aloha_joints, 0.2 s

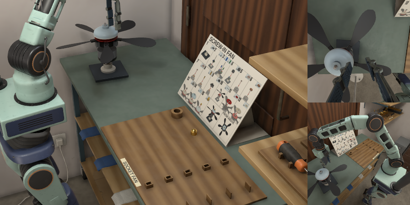R joints -25 37 16 76 -10 69 34, 497 335 286, 0 0 -100, 14 -99 0, 44. Torso joints 434. Base. Camera -299 -1432 1122, 41 73 -54, 87 -49 -1
[-0.445, 0.637, 0.281, 1.322, -0.176, 1.212, 0.597, 0.32, 0.434, 0.000, 0.000, 0.000]

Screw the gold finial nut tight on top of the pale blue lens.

[-0.310, 0.590, 0.318, 1.468, -0.196, 1.124, 0.449, 0.32, 0.435, 0.000, 0.000, 0.000]
